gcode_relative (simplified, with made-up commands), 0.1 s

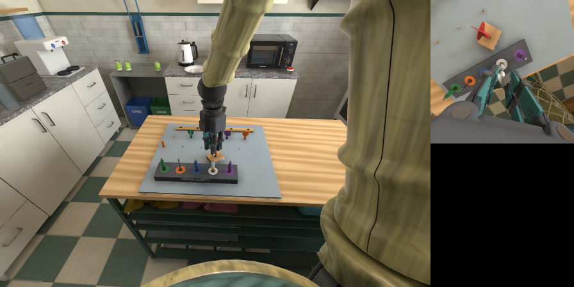R 595 -218 186, -1 0 -100, -94 -35 1, 23. Base. Head -23 41. Camera 128 -33 635, 70 -29 -66, -38 -92 0

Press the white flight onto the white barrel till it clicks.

G91 G1 X-0.3 Y0.5 Z-3.6 A0.0 B0.0 C0.0 S0.3
